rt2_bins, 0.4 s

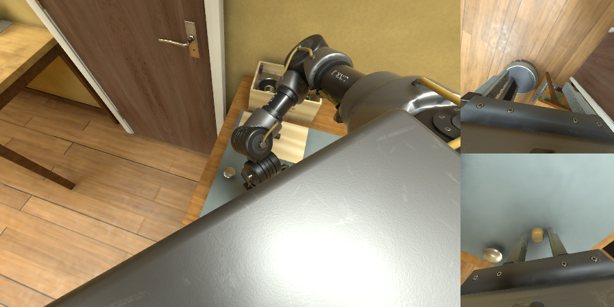R 258 -215 34, 0 0 -100, -100 -4 0, 40. L 411 371 318, 0 0 -100, 84 -54 0, 110. Base. Head -30 62. Camera 106 -32 739, 41 -23 -88, -50 -87 0

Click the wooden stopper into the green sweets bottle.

0 128 128 128 128 128 128 255 128 128 128 128 128 128 0 128 128 128 128 128
